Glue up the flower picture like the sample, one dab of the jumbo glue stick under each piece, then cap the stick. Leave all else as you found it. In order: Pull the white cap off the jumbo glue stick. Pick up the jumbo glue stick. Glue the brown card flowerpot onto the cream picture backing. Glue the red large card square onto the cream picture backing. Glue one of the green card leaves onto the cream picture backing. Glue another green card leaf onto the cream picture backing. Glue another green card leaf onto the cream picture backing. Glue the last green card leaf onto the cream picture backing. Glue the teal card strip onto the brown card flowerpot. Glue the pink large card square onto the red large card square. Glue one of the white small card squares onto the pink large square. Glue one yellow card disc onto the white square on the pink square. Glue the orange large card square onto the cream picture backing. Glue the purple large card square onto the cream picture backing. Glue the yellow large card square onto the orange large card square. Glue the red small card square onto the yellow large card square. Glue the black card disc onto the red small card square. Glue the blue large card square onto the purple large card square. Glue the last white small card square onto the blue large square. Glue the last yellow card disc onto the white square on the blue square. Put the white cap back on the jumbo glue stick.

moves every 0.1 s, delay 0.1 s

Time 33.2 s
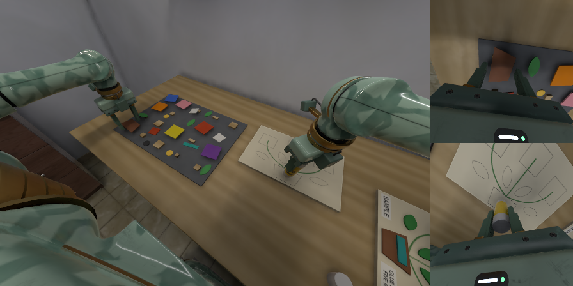C549 R550586303502599513595494530029e602536246 L412598363500600500564500576058e375538301 E532549

hold
R499502500500500500500
L500500499500500500485
hold
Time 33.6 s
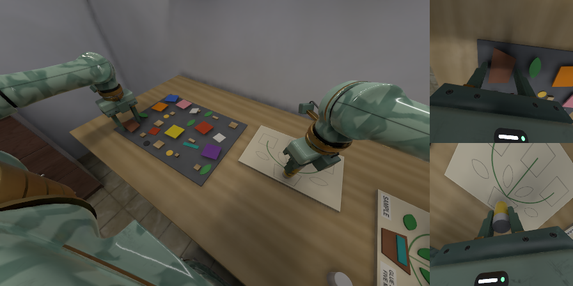C549 R550587303502599514595494531029e602536247 L412598363500600500565500576053e375538301 E532549

L500500500
hold
L500500500500500500497
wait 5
L500501500
hold
hold
R500494500 L500493500
R501487499 L501486500
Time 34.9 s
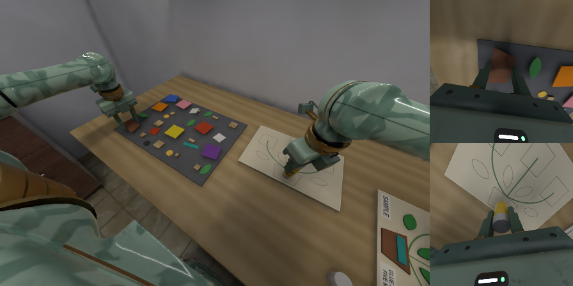C549 R550586303502599514595494531029e602536247 L412598363500600500565500576045e375538301 E532549

R506483495 L505482498500503500500
R514484490 L510482495500508500500
R527487483 L519485492500514500500
R537490477 L526489489500517500500
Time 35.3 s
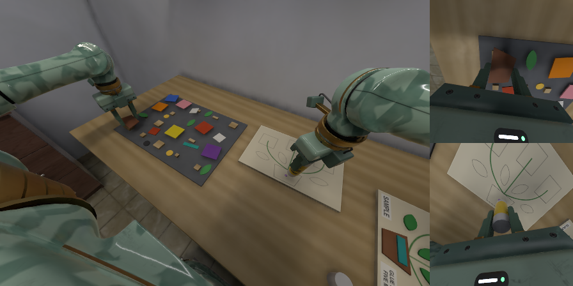C549 R554580300502599514595494531029e607531240 L415591361500600500571500570045e376537301 E532549

R542493474e525504461 L530492487500518500500
R544495472 L531495486500519500500
R544498472 L531497487500519500500
R542500473 L531499487500519500500
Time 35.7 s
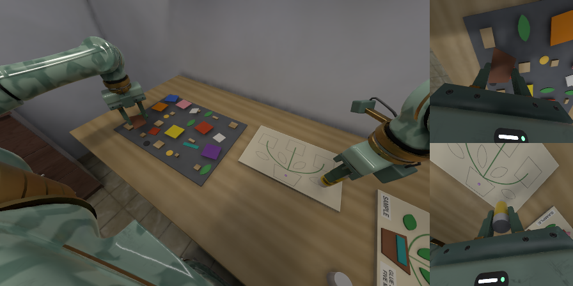C549 R572577289502599514595494530029e617533222 L428588356500600500588500548045e378536305 E532549

R537500477 L531500487500519500500
R529499482 L530500487500519500500
R518499489 L530500487500518500500
R509500494 L531499487500518499500e512495516
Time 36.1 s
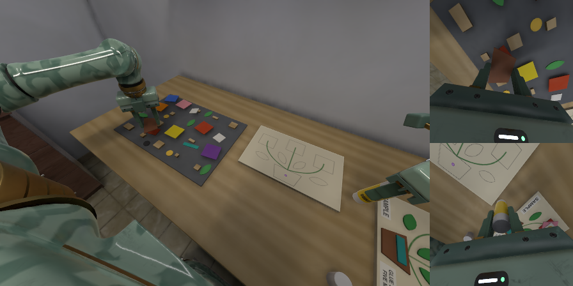C549 R587577280502599514595494530029e620535209 L441588350499600500598501521045e382536311 E532549

L530499488500519499500e513493515
L530499488500519500500
L530500487500518500500
L531500487500518500500
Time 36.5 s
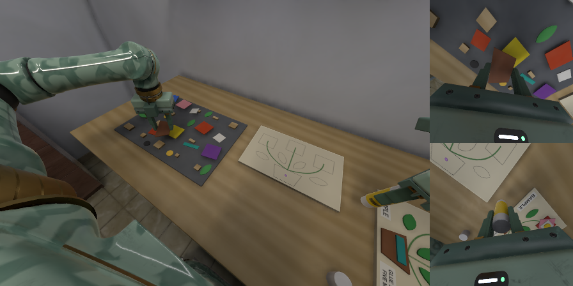C549 R588578279502599514595494530029e621535208 L454589345500600500600500493045e389533318 E532549

L531499487500519500500
L530499487500519500500
L530500487500519500500
L530500487500518499500
